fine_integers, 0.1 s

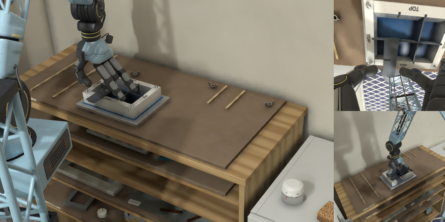R 602 -12 101, -4 1 -100, -31 -95 0, 50, tips 0 -40 159, 30 125 157, 0 34 160, -30 123 159. Camera -851 -687 1010, 80 25 -54, 25 -97 -6
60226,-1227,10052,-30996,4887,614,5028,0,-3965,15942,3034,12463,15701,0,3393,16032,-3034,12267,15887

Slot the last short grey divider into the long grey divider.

59891,-1364,10768,-30796,1436,314,3049,0,-2690,15835,3034,12454,15757,0,2416,16031,-3034,12504,15659
